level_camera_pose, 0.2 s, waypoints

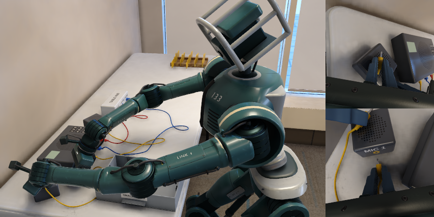R -364 754 924, -51 84 -21, -40 -1 92, 11. L -451 713 871, -39 65 66, 53 -42 73, 10. Base. Camera 1525, -2 46 89, 100 4 0
R409689481449584479460499592011 L387678468461565566553458573010 B500500500

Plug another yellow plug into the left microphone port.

R409688481449584479460499592000 L387679468462565565553457573000
